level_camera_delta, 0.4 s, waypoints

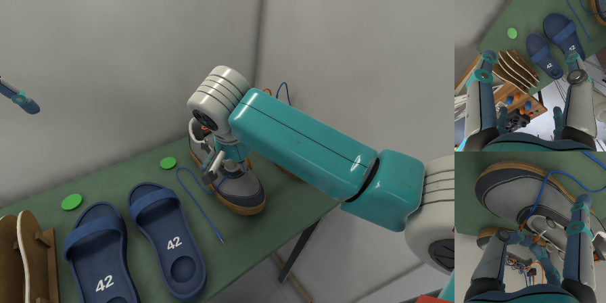R 28 352 343, 17 91 39, -29 -33 90, 0, tips 0 -6 112, 86 0 117, 0 7 112, -86 0 116. L -308 151 193, 0 100 0, 81 0 59, 126, tips 0 73 123, 73 0 123, 0 -73 123, -73 0 123. Base. Head -36 44. Camera 463, 0 70 71, 100 0 0

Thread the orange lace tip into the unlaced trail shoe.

R487507498499502504500t500504498i504500497m500495496r500500500 L500500500
